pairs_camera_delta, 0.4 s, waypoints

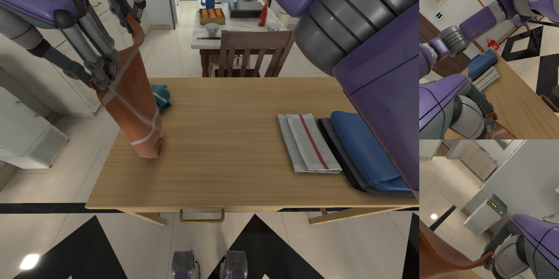R -171 -257 328, -13 43 89, -99 -12 -9, 0, tips 13 47 121, 21 55 126, 3 47 122, -13 48 122. L -168 -85 209, -1 50 87, -100 1 -1, 0, tips 16 -45 122, 22 -58 126, 4 -57 125, -13 -51 121. Base. Head 0 54. Camera 1212, 0 -58 -81

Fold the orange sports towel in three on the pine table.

R: position x=+3 y=-44 z=-57 rotation rx=+3.7 ry=+2.0 rz=+0.5 thumb thumb_x=+8 thumb_y=+32 thumb_z=-20 index index_x=-2 index_y=-26 index_z=-13 middle middle_x=+2 middle_y=-6 middle_z=-4 ring ring_x=+0 ring_y=+1 ring_z=+0 | L: position x=+3 y=-43 z=-57 rotation rx=+2.0 ry=+0.0 rz=-0.1 thumb thumb_x=+5 thumb_y=-33 thumb_z=-21 index index_x=-2 index_y=+26 index_z=-13 middle middle_x=+0 middle_y=+13 middle_z=-7 ring ring_x=+0 ring_y=-1 ring_z=+0 | base forward=+0 left=+0 turn_left=+0.0 | head pan=-0.4 tilt=+0.0
